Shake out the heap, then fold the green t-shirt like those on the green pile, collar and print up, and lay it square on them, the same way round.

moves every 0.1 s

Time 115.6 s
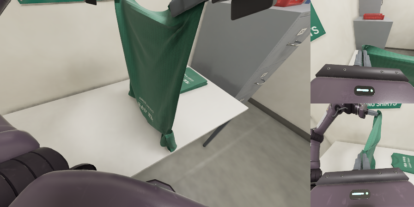C548 R509505313435544563570500572003e615505234 L464505402576524560559510420003e392526295 E518548

hold
hold
hold
hold
hold
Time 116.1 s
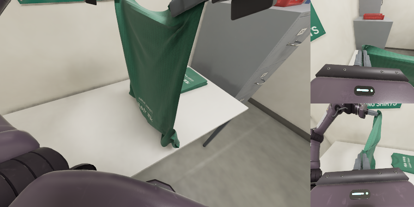C548 R509505313435544563570500572003e615505234 L464505402576524560559510420003e392526295 E518548

hold
hold
hold
hold
hold
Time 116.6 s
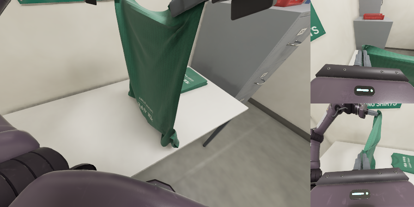C548 R509505313435544563570500572003e615505234 L464505402576524560559510420003e392526295 E518548

hold
hold
hold
hold
hold
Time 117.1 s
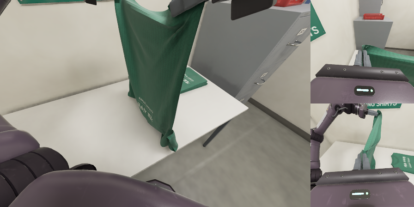C548 R509505313435544563570500572003e615505234 L464505402576524560559510420003e392526295 E518548

hold
hold
hold
hold
hold
